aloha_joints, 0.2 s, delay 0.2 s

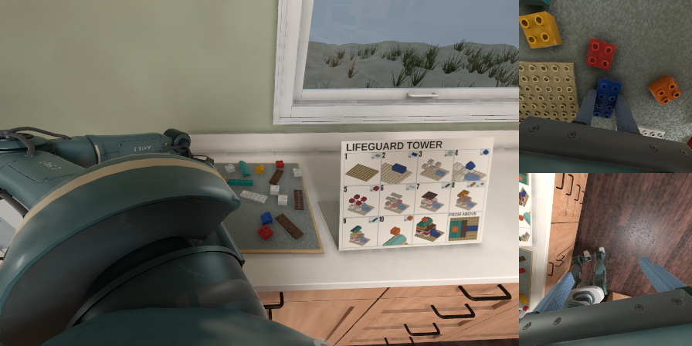R joints -16 143 44 84 -39 107 -150, 384 -272 465, 0 0 -100, 0 -100 0, 110. L joints 90 125 -107 101 -94 73 -70, 143 626 28, 0 0 -100, -73 -69 0, 31. Torso joints 455. Base. Head 57 37. Camera 76 73 497, 43 67 -60, 84 -54 0
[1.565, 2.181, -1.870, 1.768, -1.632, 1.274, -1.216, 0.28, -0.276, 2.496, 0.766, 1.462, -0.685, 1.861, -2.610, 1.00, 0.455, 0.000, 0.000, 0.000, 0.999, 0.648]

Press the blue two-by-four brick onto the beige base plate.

[1.569, 2.084, -1.813, 1.642, -1.590, 1.327, -1.188, 0.00, -0.277, 2.498, 0.767, 1.460, -0.684, 1.862, -2.610, 1.00, 0.455, 0.000, 0.000, 0.000, 0.999, 0.648]
